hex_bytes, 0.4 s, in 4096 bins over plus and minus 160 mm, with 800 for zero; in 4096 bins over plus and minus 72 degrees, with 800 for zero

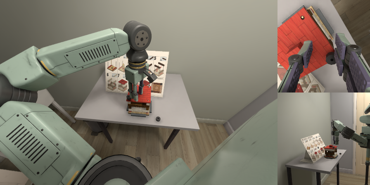R -7 330 322, 0 100 0, -65 0 -76, 37. Base. Head -30 45. Camera 1330, 0 71 71, 100 0 0

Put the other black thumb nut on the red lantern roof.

AB571584F7F4801408B0B800800800800800
